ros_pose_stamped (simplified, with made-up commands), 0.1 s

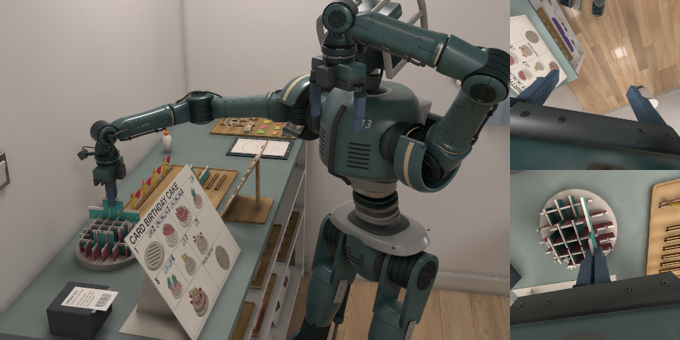R 523 -510 146, -1 1 -100, -76 -65 0, 2. L 314 161 540, 0 0 -100, 0 100 0, 110. Base. Camera 1218 1054 1001, -56 -72 -42, -79 62 -1
right_pose: {position: {x: 0.5233, y: -0.5098, z: 0.1457}, orientation: {x: -0.907, y: 0.421, z: 0.006, w: 0.002}}
right_gripper: {position: 0.0024}
left_pose: {position: {x: 0.3138, y: 0.1610, z: 0.5401}, orientation: {x: -0.001, y: 1.000, z: -0.001, w: 0.000}}
left_gripper: {position: 0.1100}
base: {forward: 0.0000, left: 0.0000, turn_left: 0.000}

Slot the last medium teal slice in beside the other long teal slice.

right_pose: {position: {x: 0.5233, y: -0.5098, z: 0.1297}, orientation: {x: -0.907, y: 0.421, z: 0.006, w: 0.002}}
right_gripper: {position: 0.0004}
left_pose: {position: {x: 0.3139, y: 0.1610, z: 0.5398}, orientation: {x: -0.001, y: 1.000, z: -0.001, w: 0.000}}
base: {forward: 0.0000, left: 0.0001, turn_left: 0.000}
